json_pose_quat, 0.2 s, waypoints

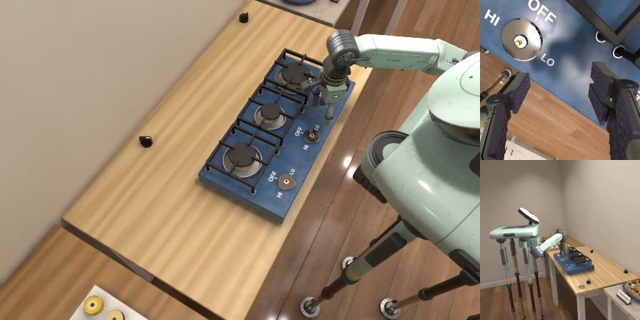R 484 -67 117, 0 1 -100, 86 -52 -1, 68. Base. Camera 138 553 983, 38 -32 -87, -65 -76 0
{"arm": {"position": [0.484, -0.067, 0.117], "rotation": [0.005, -0.871, -0.491, -0.002], "gripper": 0.068}, "base": [0.000, 0.000, 0.000]}

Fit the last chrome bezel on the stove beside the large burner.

{"arm": {"position": [0.505, -0.122, 0.117], "rotation": [0.002, -0.871, -0.491, -0.002]}}
